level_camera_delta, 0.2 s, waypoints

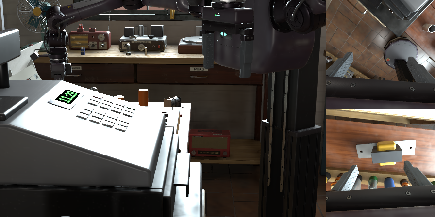R -383 452 1927, 1 100 -1, -11 1 99, 92. L 128 197 1078, 0 100 0, -52 0 85, 110. Base. Camera 561, 0 26 97, 100 0 0

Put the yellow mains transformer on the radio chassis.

R492513516500500500500 L501500499500500500500 B500500500
